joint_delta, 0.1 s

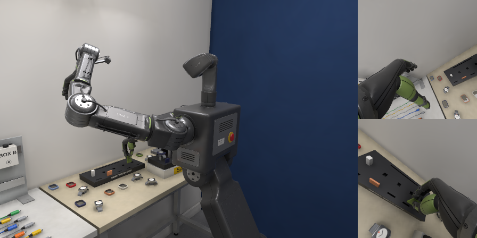R joints 80 19 -93 97 -138 82 -95, 525 -9 101, 0 -2 -100, 100 -3 0, 1, tips 15 38 124, 24 53 125, 6 54 125, -10 43 56, -22 42 50. L joints 117 53 -73 91 84 -99 37, 498 291 462, 0 0 -100, -100 0 0, 96, tips 15 12 123, 21 -106 124, 4 -106 125, -13 -107 122, -28 -104 102. Torso joints 473. Base. Camera -532 947 657, 58 -78 -23, -80 -60 3

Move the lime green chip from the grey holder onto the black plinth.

R486492490488483488508499t501509497i499495498m500497498r500499500l501500500 B500500500
